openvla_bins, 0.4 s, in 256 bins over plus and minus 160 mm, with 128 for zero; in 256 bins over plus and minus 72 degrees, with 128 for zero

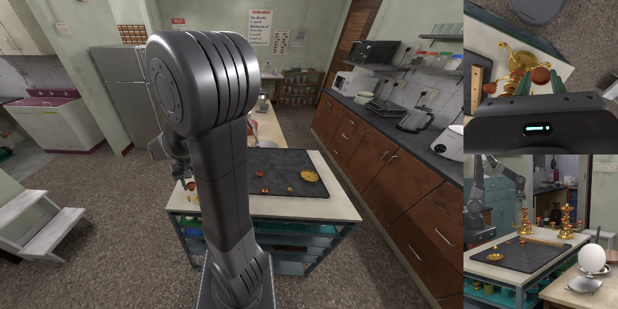R -173 130 658, 1 79 61, -90 28 -34, 38. Base. Camera 679, 0 -79 -61

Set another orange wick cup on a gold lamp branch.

110 132 133 128 128 128 1 128 128 128
